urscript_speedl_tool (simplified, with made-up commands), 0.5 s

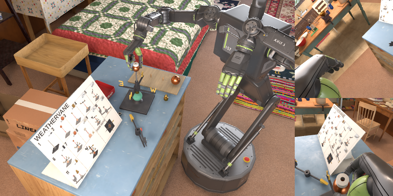R -67 809 1076, 22 87 -44, -89 -1 -45, 18, tips 15 22 124, 15 68 126, 6 44 65, -9 40 58, -21 40 53. L 298 669 777, 0 100 0, 59 0 81, 96, tips 15 12 123, 21 -106 124, 4 -106 125, -13 -107 122, -28 -104 102. Base. Camera 1059, -1 69 72, 100 1 0

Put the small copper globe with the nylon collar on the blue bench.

right: speedl(in_tool([0.007, 0.005, -0.089, 0.01, 0.00, -0.01]), a=5)
right: rq_move(246)
right: set_thumb([0.000, 0.000, 0.000])
right: set_index([0.000, 0.000, 0.000])
right: set_middle([0.000, 0.003, -0.005])
right: set_ring([-0.001, 0.002, -0.002])
right: set_little([0.000, 0.001, -0.002])
left: speedl(in_tool([0.000, 0.000, 0.000, 0.00, 0.00, 0.00]), a=5)
left: rq_move(0)
left: set_thumb([0.000, 0.000, 0.000])
left: set_index([0.000, 0.000, 0.000])
left: set_middle([0.000, 0.000, 0.000])
left: set_ring([0.000, 0.000, 0.000])
left: set_little([0.000, 0.000, 0.000])
set_base([0.000, 0.000, 0.000])
